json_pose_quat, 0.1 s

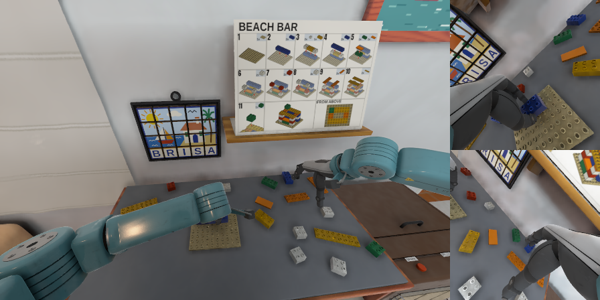R 447 -377 151, 0 0 -100, 100 0 0, 96, tips 15 -12 123, 21 106 124, 4 106 125. L 487 -92 71, -1 1 -100, -98 18 1, 14, tips 15 -27 124, 16 -67 125, 7 -44 65. Base. Head -16 34. Camera 167 -25 547, 80 -23 -56, -28 -96 0
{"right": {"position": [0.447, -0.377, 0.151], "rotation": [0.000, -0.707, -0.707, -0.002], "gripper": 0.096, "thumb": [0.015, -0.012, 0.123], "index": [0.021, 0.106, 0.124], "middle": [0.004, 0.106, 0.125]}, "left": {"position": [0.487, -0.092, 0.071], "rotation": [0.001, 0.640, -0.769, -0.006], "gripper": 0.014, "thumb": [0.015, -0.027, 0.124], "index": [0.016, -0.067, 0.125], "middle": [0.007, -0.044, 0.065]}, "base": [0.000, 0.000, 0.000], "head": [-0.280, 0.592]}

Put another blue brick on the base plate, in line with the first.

{"right": {"position": [0.447, -0.377, 0.152]}, "left": {"position": [0.502, -0.117, 0.059], "rotation": [-0.002, 0.631, -0.776, -0.003], "gripper": 0.000, "thumb": [0.017, -0.046, 0.119], "index": [0.018, -0.047, 0.119], "middle": [0.007, -0.044, 0.063]}, "head": [-0.278, 0.592]}
